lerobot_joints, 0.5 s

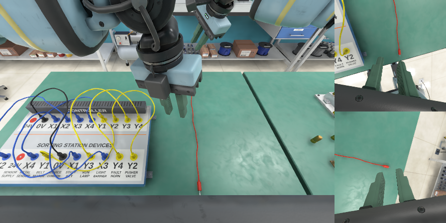R joints 125 22 -94 66 -82 72 -75, 666 -106 1125, 33 26 -91, 79 44 42, 21. L joints 128 19 -84 110 -69 83 68, 362 -20 1122, -4 -21 -98, -41 -89 20, 24. Torso joints 455. Base. Head 0 51. Camera 160 -1 1365, 63 0 -78, 0 -100 0
{"right_j1.pos": 125.0, "right_j2.pos": 22.0, "right_j3.pos": -93.6, "right_j4.pos": 65.9, "right_j5.pos": -81.6, "right_j6.pos": 72.4, "right_j7.pos": -75.4, "right_grip.pos": 19, "left_j1.pos": 127.6, "left_j2.pos": 18.6, "left_j3.pos": -84.4, "left_j4.pos": 110.0, "left_j5.pos": -69.4, "left_j6.pos": 82.6, "left_j7.pos": 68.3, "left_grip.pos": 22, "t1.pos": 455.2, "forward.pos": 0.0, "left.pos": 0.0, "turn_left.pos": 0.0, "pan.pos": -0.1, "tilt.pos": 51.1}

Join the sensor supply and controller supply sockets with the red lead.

{"right_j1.pos": 124.3, "right_j2.pos": 21.2, "right_j3.pos": -95.2, "right_j4.pos": 65.4, "right_j5.pos": -85.1, "right_j6.pos": 70.7, "right_j7.pos": -81.7, "right_grip.pos": 19, "left_j1.pos": 126.2, "left_j2.pos": 15.3, "left_j3.pos": -85.6, "left_j4.pos": 107.2, "left_j5.pos": -66.6, "left_j6.pos": 83.4, "left_j7.pos": 71.4, "left_grip.pos": 22, "t1.pos": 455.2, "forward.pos": 0.0, "left.pos": -0.1, "turn_left.pos": 0.0, "pan.pos": 0.0, "tilt.pos": 51.1}
